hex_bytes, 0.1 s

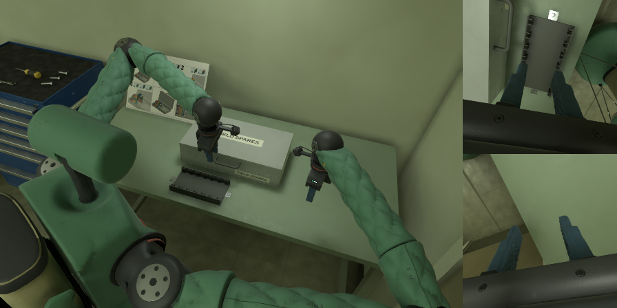R 295 803 687, 0 100 0, 46 0 89, 50. L -43 768 823, 6 99 15, -34 16 -93, 33. Base. Camera 1835, 2 68 73, 100 -3 0

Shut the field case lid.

done
